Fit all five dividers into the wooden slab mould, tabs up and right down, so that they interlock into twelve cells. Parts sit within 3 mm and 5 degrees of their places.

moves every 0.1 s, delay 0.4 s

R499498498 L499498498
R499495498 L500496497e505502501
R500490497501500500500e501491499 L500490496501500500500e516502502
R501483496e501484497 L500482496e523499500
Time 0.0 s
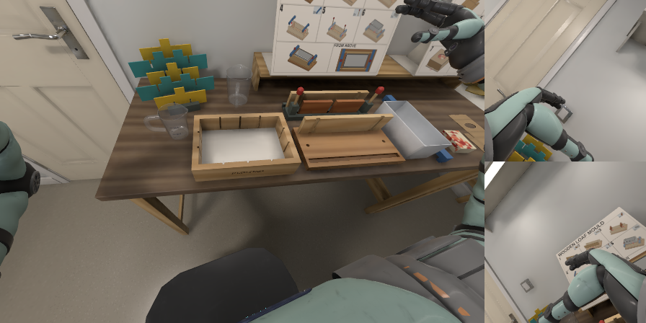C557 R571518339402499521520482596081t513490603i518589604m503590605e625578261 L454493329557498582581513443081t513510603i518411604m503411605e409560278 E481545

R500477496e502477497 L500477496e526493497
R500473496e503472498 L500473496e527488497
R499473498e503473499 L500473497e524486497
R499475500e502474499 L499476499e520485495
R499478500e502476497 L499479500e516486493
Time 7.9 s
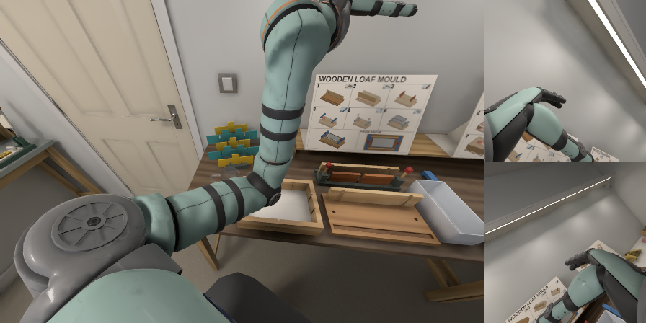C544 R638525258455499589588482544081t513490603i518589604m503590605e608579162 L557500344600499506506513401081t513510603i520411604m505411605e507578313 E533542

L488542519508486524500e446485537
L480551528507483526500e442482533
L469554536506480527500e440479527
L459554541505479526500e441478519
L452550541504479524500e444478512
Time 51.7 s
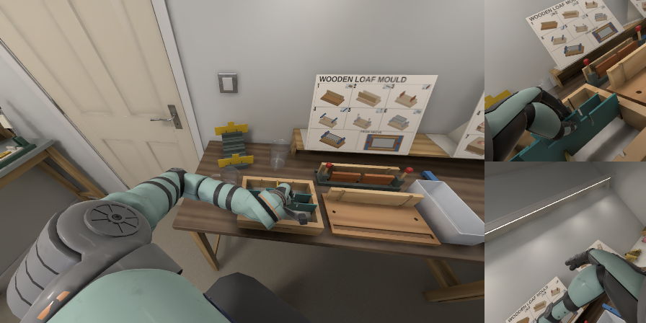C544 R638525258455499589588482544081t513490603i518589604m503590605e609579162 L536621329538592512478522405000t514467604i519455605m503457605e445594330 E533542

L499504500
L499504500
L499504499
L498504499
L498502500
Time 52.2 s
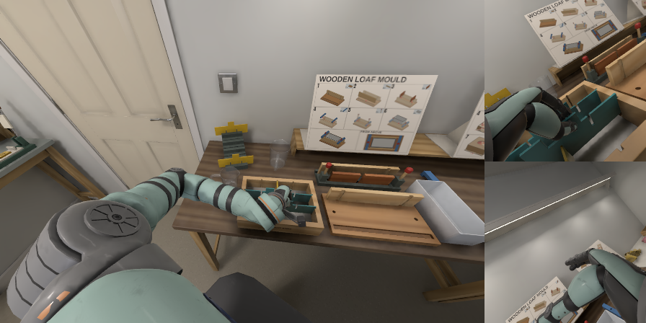C544 R638525258455499589588482544081t513490603i518589604m503590605e609579162 L536624329538592512478522405000t514467604i519455605m503457605e444594330 E533542

hold
hold
L499499500t502487495i499507497m501506497
L499498500t500496499i500502499m500502499
Lt500501500i500499500m500499500
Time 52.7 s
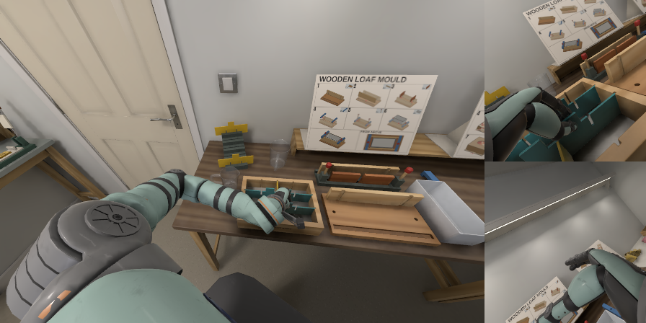C544 R638525258455499589588482544081t513490603i518589604m503590605e609579162 L536627329538592512478521405000t514467604i519455605m503457605e444595329 E533542

L499497499t500501500i500499500m499499500
Lt500501500i499498500m500498500
L499496500t500502500i499498500m499498500
L499491500t500506500i500493500m500492500
L498485500t500512500i501488500m501487500
L495477505500499501500t499510500m501487500e500491506
L490473512500498503500t499506500m502492500e499486509
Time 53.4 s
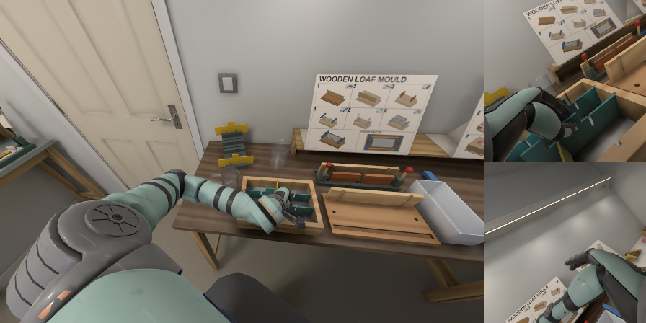C544 R638525258455499589588482544081t513490603i518589604m503590605e609579162 L536626329538592512478521405003t514470605i519453606m503455605e444595329 E533542

L482478523500495507500m502496500e493484510
L474487534501493511500
L471493540501492512500
L470497540501492513500
L470498540501492513500e488482507
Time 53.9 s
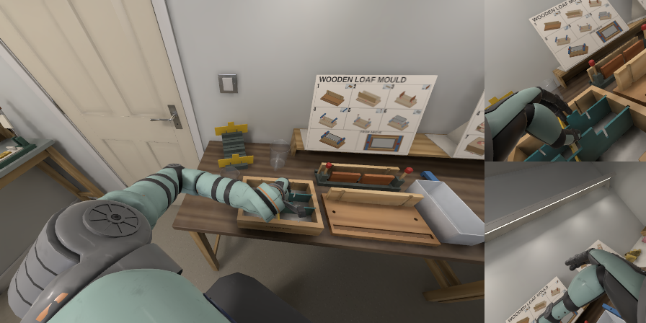C544 R638525258455499589588482544081t513490603i518589604m503590605e609579162 L533616334534593513479521404027t513480605i519441606m504441605e444592332 E533542

L470498540502492513500e489481506
L471499540502492512500e491484505
L471498540501492512500
L470499540501492513500
L471499539502492512500
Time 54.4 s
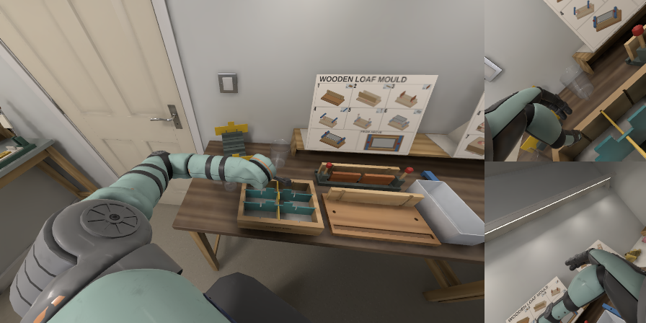C544 R638525258455499589588482544081t513490603i518589604m503590605e609579162 L518614353512598517488518402028t513481605i519440606m505440605e436582336 E533542

L471500539502492512500
L471502538501492512500
L475504533501493511500
L480504527502495509500
L486504519502497506500
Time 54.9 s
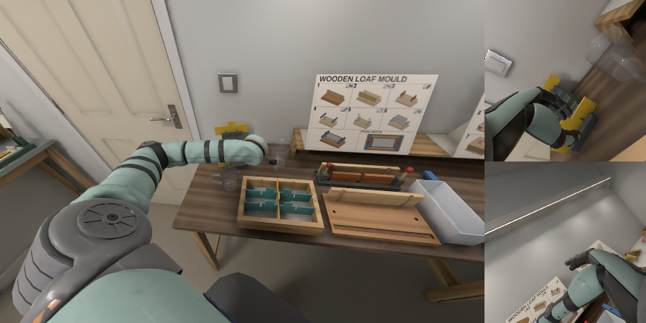C544 R638525258455499589588482544081t513490603i518589604m503590605e609579161 L500614378483597519500519402028t513481605i519440606m505440605e432575338 E533542

L491504511501498503500
L495502505
Le501497501
hold
hold
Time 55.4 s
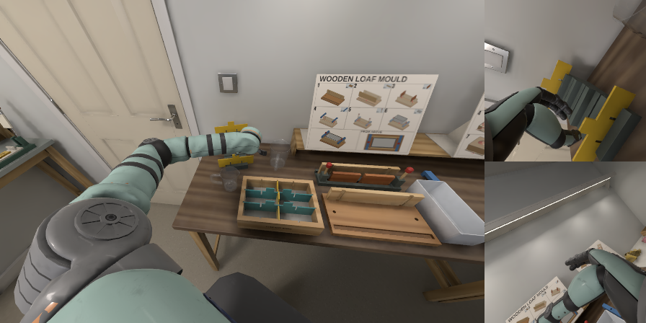C544 R638525258455499589588482544081t513490603i518589604m503590605e609579161 L488617393465592517507521402028t513481605i519440606m505440605e434573338 E533542

L500504499t500496500i501504500m500502500
L500510498t500494500i501506500m500505500
L500514499t500494500i500506500
L500514499t500495500i500506500m500505500
L499511499t500495500i500506500m500505500
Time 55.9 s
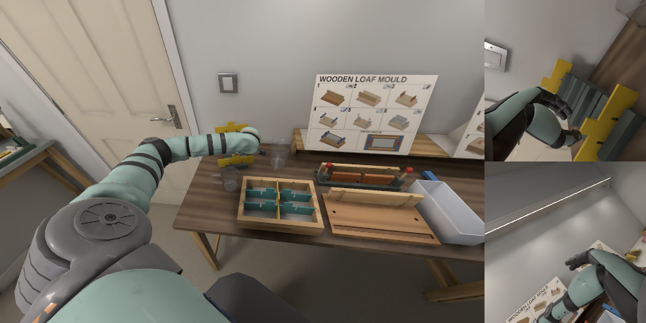C544 R638525258455499589588482544081t513490603i518589604m503590605e609579161 L488618394465592517507521402028t513481605i519440606m505440605e434572339 E533542

L499508499t500496500i500506500m500505500
L499504499t500495500i500507500m500505500
Lt500495500i500507500m500505500
L499499500t500495500i500506499m500505500
L499499500t500495500m500505500
